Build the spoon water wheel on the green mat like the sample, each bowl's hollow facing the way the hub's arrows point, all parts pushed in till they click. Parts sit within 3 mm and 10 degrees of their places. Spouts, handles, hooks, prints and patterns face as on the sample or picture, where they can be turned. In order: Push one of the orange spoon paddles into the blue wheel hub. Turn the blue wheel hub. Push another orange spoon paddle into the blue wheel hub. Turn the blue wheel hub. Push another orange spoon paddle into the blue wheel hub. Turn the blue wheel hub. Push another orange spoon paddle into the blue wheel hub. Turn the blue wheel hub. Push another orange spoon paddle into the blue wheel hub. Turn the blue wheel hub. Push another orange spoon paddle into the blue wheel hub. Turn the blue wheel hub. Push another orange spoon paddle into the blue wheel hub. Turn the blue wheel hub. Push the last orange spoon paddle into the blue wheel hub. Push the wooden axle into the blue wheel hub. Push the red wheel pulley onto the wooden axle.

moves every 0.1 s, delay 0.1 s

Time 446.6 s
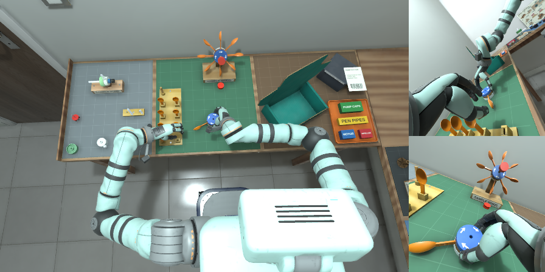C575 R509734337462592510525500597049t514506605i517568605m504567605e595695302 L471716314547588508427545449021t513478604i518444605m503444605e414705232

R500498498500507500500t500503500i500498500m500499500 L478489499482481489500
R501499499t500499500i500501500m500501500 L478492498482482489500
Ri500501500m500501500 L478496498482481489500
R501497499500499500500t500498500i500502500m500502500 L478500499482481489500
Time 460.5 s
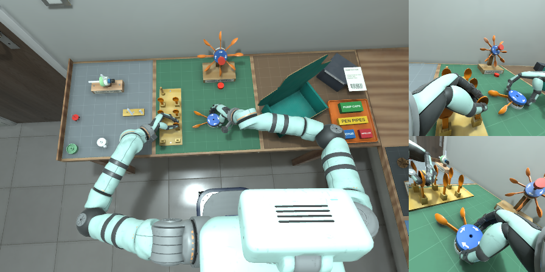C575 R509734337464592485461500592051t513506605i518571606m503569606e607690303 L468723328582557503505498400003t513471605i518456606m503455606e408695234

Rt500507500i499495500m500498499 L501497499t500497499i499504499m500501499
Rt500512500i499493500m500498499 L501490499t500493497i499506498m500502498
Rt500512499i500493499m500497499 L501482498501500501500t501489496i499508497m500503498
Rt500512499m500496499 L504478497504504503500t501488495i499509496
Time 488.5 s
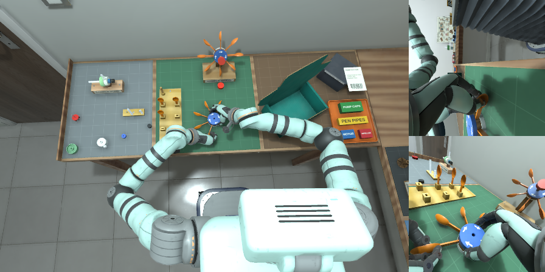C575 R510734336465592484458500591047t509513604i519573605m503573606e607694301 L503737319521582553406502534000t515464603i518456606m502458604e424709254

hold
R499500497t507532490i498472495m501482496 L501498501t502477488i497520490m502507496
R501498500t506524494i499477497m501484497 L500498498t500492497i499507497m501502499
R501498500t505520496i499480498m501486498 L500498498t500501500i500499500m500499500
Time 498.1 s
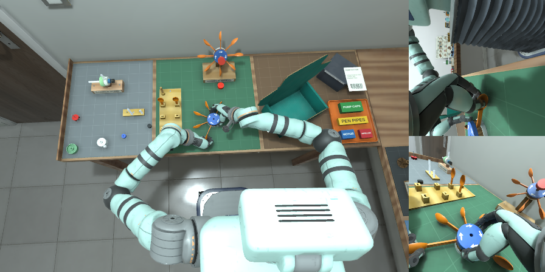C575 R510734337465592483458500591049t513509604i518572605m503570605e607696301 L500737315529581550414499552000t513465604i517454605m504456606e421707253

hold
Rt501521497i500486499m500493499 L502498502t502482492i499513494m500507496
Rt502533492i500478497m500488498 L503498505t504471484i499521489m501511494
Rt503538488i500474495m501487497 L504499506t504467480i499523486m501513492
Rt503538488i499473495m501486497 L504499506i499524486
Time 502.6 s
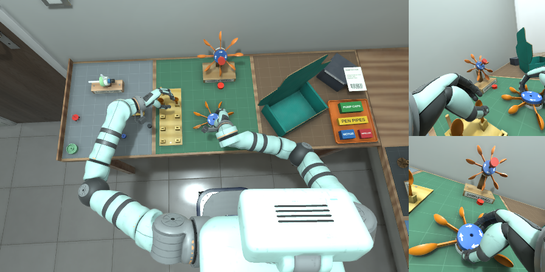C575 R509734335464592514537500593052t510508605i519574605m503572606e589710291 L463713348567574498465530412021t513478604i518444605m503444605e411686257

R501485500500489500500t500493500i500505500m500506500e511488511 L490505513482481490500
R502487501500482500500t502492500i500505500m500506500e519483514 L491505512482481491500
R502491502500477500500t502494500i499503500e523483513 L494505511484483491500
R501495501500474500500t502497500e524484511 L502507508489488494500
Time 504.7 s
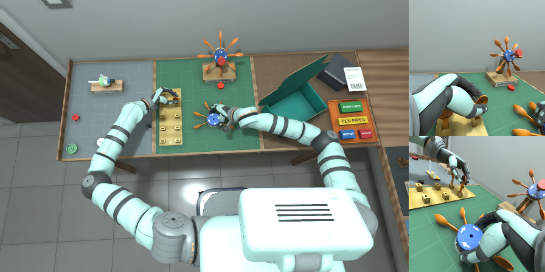C575 R509734337465592483457500590055t513505605i518572605m504573606e606697300 L467723356582558503505498400010t513473605i518451606m503450606e413684262

Rt500499500i500501500m500495500 Lt500495500i500506500m500506500
Ri500501500m500494500 Lt500495500
Rt500503500i500498500m500499499 Lt500495500i500503499m500503499
Rt500510500i500494500m500499499 L501497499t500496498i500504498
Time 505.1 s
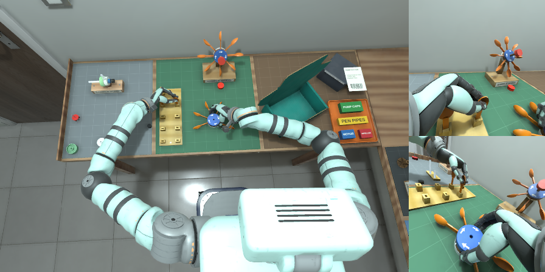C575 R509734337465592483457500590052t513504605i518571605m504568606e606697300 L467723356582558503505498400000t513469605i518456606m503456606e413684262

Rt501515499i500492499m500499499 L501490499t501491497i499506498m501503498
Rt501513499m500497499 L501482498501501501500t501488495i499508497m501504497
Ri500492499m500496499 L503479495504504503500
Rm500495499 L506480492509509506500
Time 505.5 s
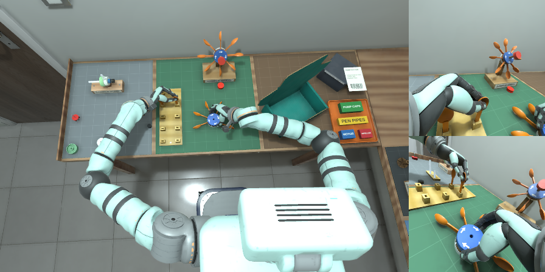C575 R509734337465592483457500590049t513507605i518570605m504569605e606697300 L467720356581558503504499400000t512468605i517458606m504457605e412682262

L508488490513514509500t502490496
L510496487516517510500
L511500486518518511500
L511501486518519512500
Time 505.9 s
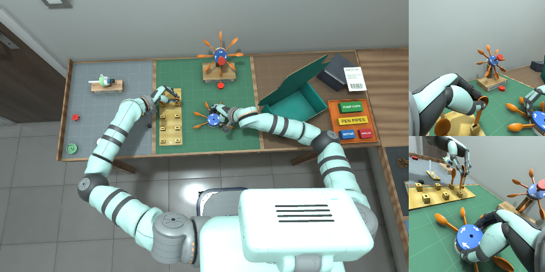C575 R509734337465592483457500590049t513507604i518570605m504568605e606697300 L470715352574568500484517403000t513467604i517457606m504457605e411683260

L511501485518519511500
L511501485518519511500e503509499
L511501485518519512500
L511501485518519512500
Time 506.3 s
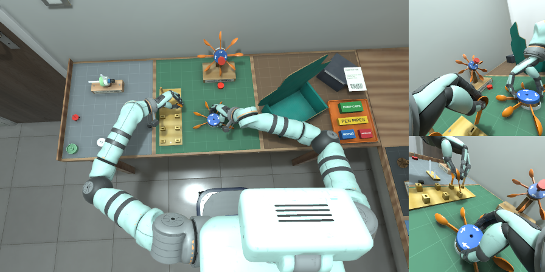C575 R509734337465592483457500590049t513507604i518570605m504568605e606697300 L474717346560580501453537420000t513467604i518457606m504457605e413688258

L511501485518518511500
L511501484518518511500
L511501484517519512500
L511502484517519512500
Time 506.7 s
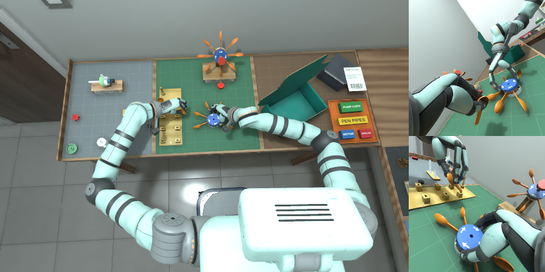C575 R509734337465592483457500590049t513507604i518570605m504568605e606697300 L478718340546588510426544449000t513467604i518457606m504457605e413692257

L512503482518519511500
L514504479518519511500
L516507476518518512500
L517509474517518512500
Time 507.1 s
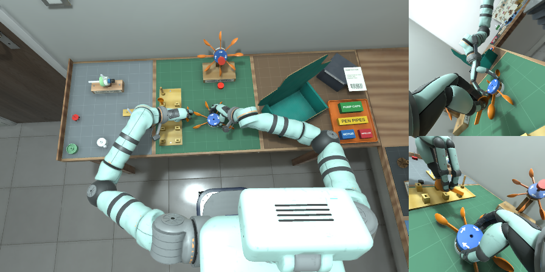C575 R509734337465592483457500590049t513507604i518570605m504568605e606697300 L483721332534591524409538486000t513467604i518457606m504457605e414694256

L519510471517519512500
L521512468517519511500
L521513467517518511500
L520513469517517511500
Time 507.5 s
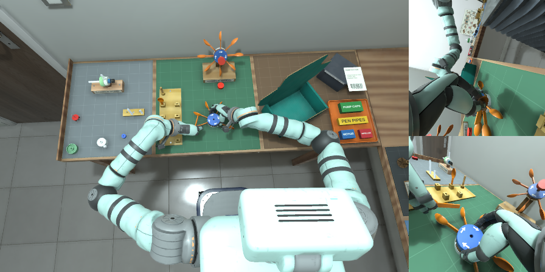C575 R509734337465592483457500590049t513507604i518570605m504568605e606697300 L491726320527588540404520521000t513467604i518457606m504457605e414697252

L517514477513514509500
L513516486509510506500
L509515495504506503500
L505512500501502501500
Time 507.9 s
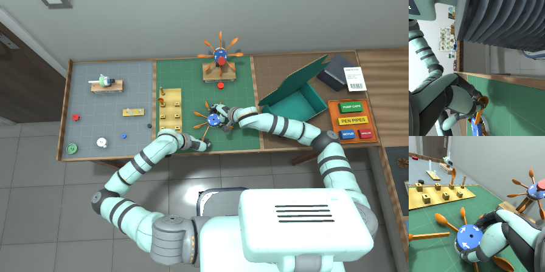C575 R509734337465592483457500590049t513507604i518570605m504568605e606697300 L498733311525581552410500543000t513467604i518457606m504457605e416701250

L503507501t502490497i499508497m500503499
L501501500
hold
hold
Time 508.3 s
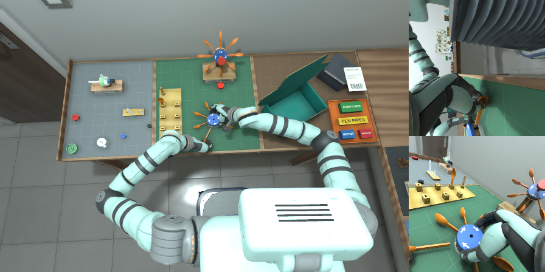C575 R509734337465592483457500590049t513507604i518570605m504568605e606697300 L499737311525581553410499545000t513467604i517457606m504457605e417703250

Rt499511500i499492500m500496500 L502499501500499500500
L504499503500497501500
L504499504
L503498504
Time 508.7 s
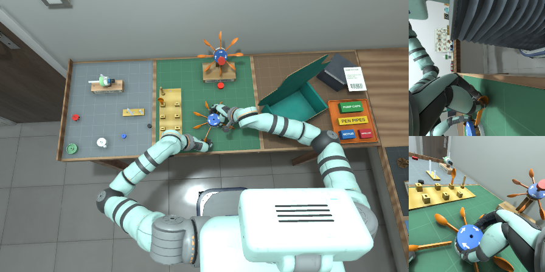C575 R509734337465592483457500590049t512507605i518570605m504568605e606697300 L499737312524581553410498543000t513467604i517457606m504457605e418704250

L503498504
L503499504
hold
hold
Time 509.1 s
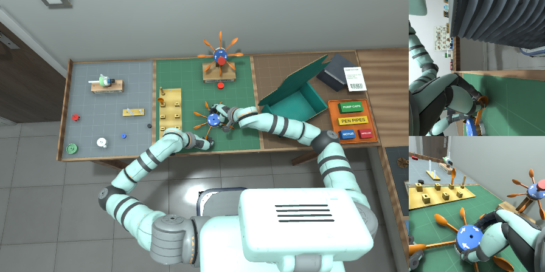C575 R509734337465592483457500590049t512507605i518569605m503568606e606697300 L500737314523581553409498542000t513467604i517457606m504457605e419704252

hold
Rt502521497i500487498m500493499 L502498502t504482492i499515493m500506497
Rt503534492i499478496m500489497 L503498504t505471484i498522488m501510495
Rt504539489i499475494m501487496 L504498505t506467480i498525486m501511494
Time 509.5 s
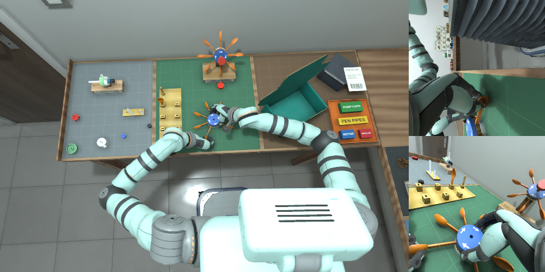C575 R509734337465592483457500590049t512507605i518569605m503568606e606697300 L501737315523581553409498542000t513467604i517457606m503457605e419704253

Rt504539489i499474494m501486497 L504498506m500512493
R500499498m501486497 L503499505
R500499496 L503499504i497525485
R499500495i500473494 L502498504i497526485
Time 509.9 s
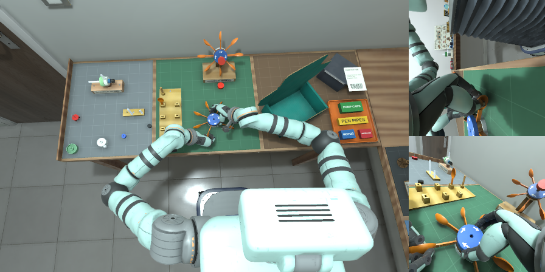C575 R509734337465592484457500591047t512509605i517569605m504568605e606697300 L502737318523581553409498542000t513464603i518457606m504457605e421705255

R498501494 L502498505501499500500
R498501493 L503499506t504470482
R498502493i499471493m501482496 L503499507
R498502493
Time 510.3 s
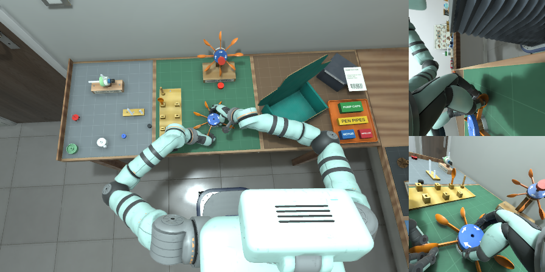C575 R509734336465592484458500591047t510511604i518571605m503570606e606698300 L503737319523581554409498542000t516464603i518457606m505458605e421705256

Rt506536489i499471494m500482496
hold
hold
R500500498t505528493i500475496m502484497 L501499501t500484493i498514494m500506497
R501498501t505523495i500479497m502486497 L500499499t501500500i500501500m500501500
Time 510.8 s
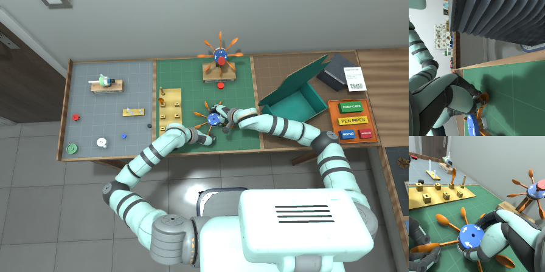C575 R509734336465592484458500591047t509512604i517572605m502571606e606698299 L503737319523581554409498542000t516463603i518456606m505458605e421705257

R501498501t504519497i500482498m501488498 L500499499t500501500i500499500m500499500
Rt502517497i499485498m500490498 Lt500501500i499498500m500499500
Rt501516498i499488499m500493499 Lt500501499i499498499m500498499
Rt501515498i499489499 Lt500502499m500497499
